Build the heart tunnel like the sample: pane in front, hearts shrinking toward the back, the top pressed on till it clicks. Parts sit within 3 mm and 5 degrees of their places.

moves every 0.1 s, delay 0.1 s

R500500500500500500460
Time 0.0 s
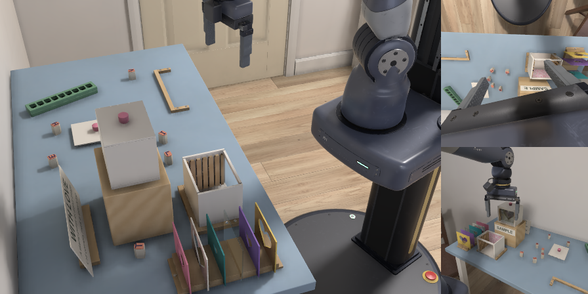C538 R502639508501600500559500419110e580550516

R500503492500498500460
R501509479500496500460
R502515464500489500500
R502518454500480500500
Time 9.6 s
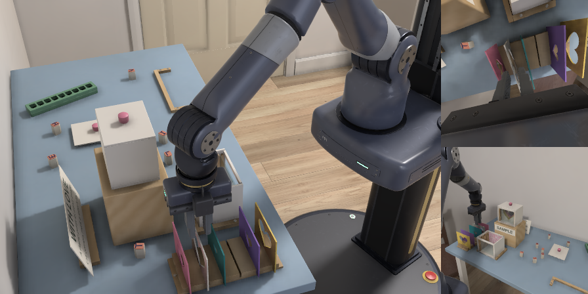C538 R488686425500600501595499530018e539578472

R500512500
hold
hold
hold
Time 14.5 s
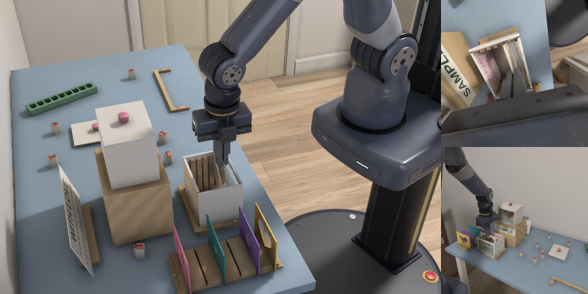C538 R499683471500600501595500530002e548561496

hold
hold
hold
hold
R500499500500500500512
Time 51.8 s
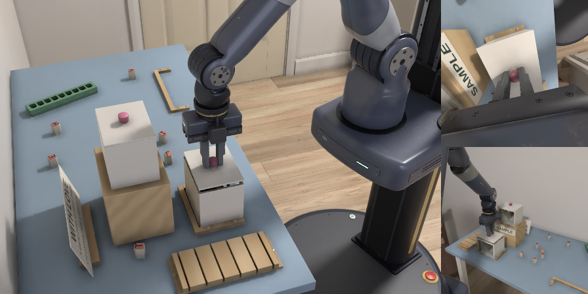C538 R494683470500600500595500530019e546562496

R501509500
R501509501
R501512501
R501514501
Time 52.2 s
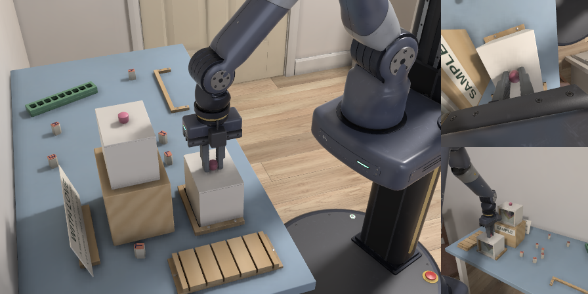C538 R494684470500600499595500530019e544563495

R501515501
hold
hold
R501510501
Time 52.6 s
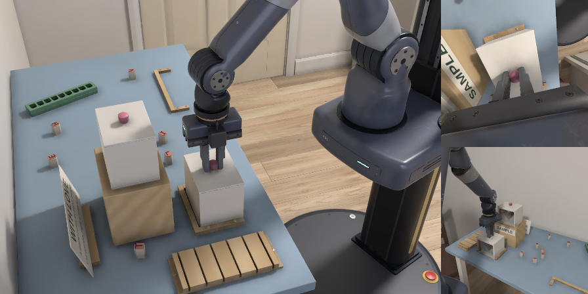C538 R494684470500600500595500530019e544564495

R501505501
R501501501
R501497501
R501496501
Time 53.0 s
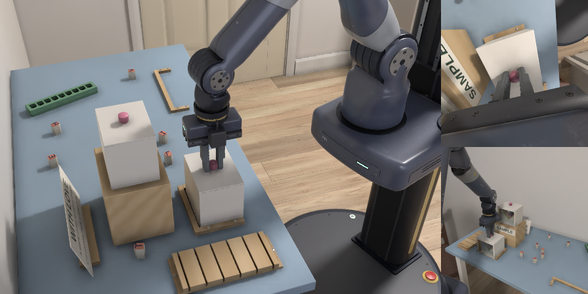C538 R494684470500600500595500530019e545563496

hold
hold
hold
hold
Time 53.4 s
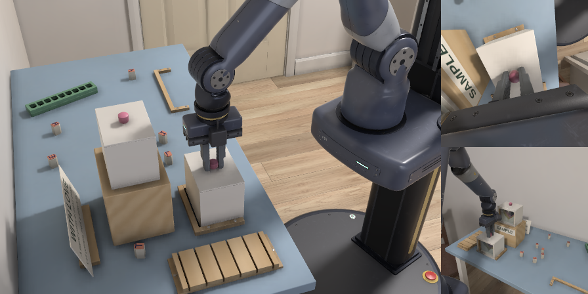C538 R494684470500600500595500530019e545563496

hold
hold
hold
hold
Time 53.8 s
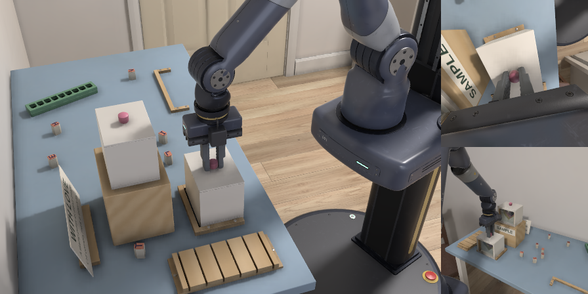C538 R494684470500600500595500530019e545563496

R500500501
R500501501500500500515
R500501500
hold
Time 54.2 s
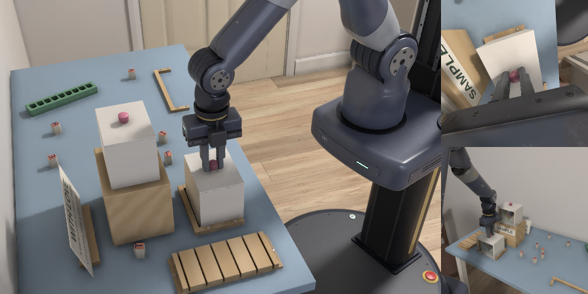C538 R494684470500600500595500530024e545563496

R501500501
R501498501500500500536
R501487501
R500473501
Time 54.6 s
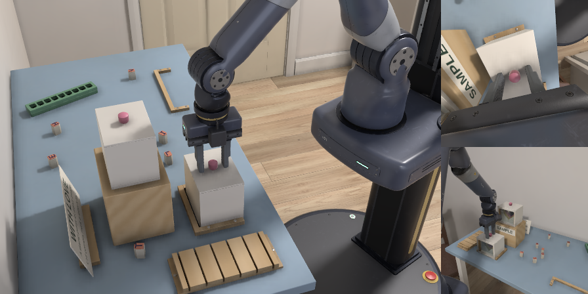C538 R494683470500600500595500530047e545563496

R501459501
R501453501
R500457500
R500468500
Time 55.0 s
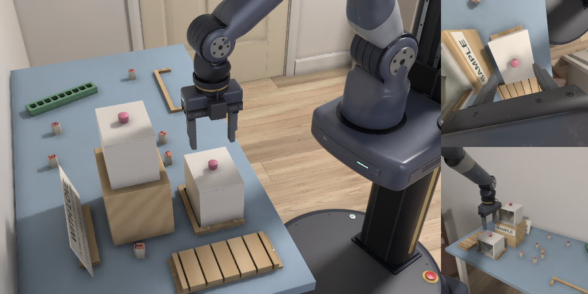C538 R494666470500600500595500530070e554558500

R501483500
R501494501
hold
hold
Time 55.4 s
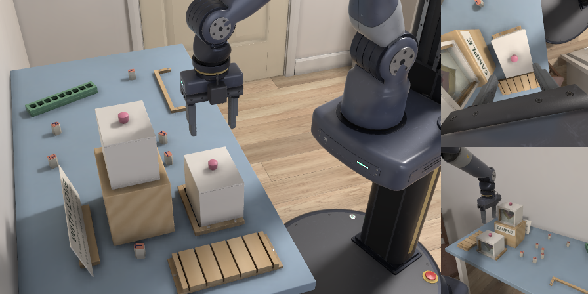C538 R494659470500600500595500530070e558556502

hold
R500500500
hold
hold
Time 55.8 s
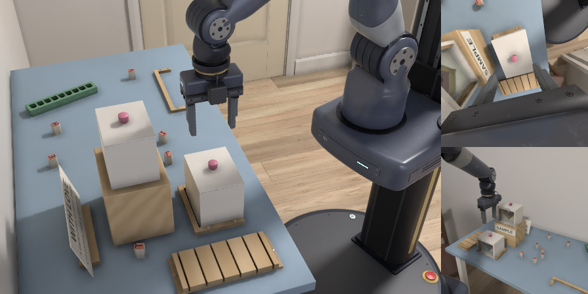C538 R494659470500600500595500530070e558556502

hold
hold
hold
hold
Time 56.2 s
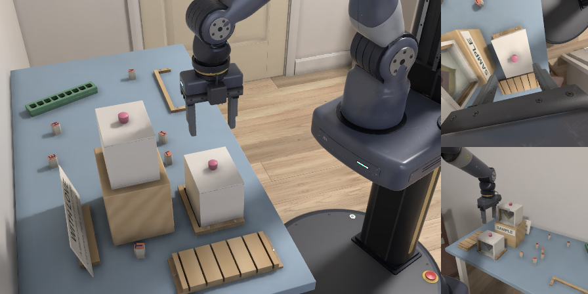C538 R494659470500600500595500530070e558556502

done
